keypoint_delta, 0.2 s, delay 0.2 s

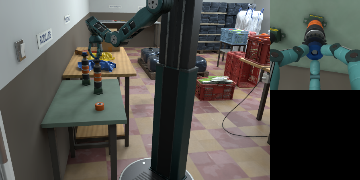R -267 354 1595, -1 100 0, -19 0 -98, 25, tips 0 -21 153, 18 10 152, -18 10 153. Base. Camera 636, 1 36 93, 100 -2 0

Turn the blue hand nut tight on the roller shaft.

R498499499530500485478501516t500500499i500500501m500500499 B500500500
